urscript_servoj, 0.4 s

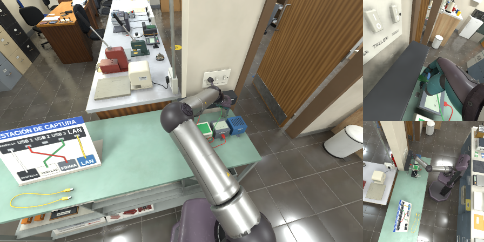R joints -44 67 -59 78 31 30 73, 719 33 1030, 33 13 -94, 38 -93 0, 5, tips 11 36 122, 15 67 126, 7 45 63, -10 43 56, -22 42 51. Torso joints 803. Base. Camera 19 167 1684, 63 10 -77, 16 -99 0
servoj([-0.7628, 1.1714, -1.0276, 1.3647, 0.5345, 0.5319, 1.2727])
rq_move(242)
set_thumb([0.011, 0.036, 0.122])
set_index([0.015, 0.067, 0.126])
set_middle([0.007, 0.045, 0.063])
set_ring([-0.010, 0.043, 0.056])
set_little([-0.022, 0.042, 0.051])
set_torso([0.803])
set_base([0.000, 0.000, 0.0000])

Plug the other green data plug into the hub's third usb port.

servoj([-0.7720, 1.1565, -1.0214, 1.3952, 0.5360, 0.5140, 1.2610])
rq_move(222)
set_thumb([0.013, 0.028, 0.124])
set_index([0.015, 0.067, 0.125])
set_middle([0.007, 0.043, 0.070])
set_ring([-0.010, 0.041, 0.061])
set_little([-0.022, 0.040, 0.055])
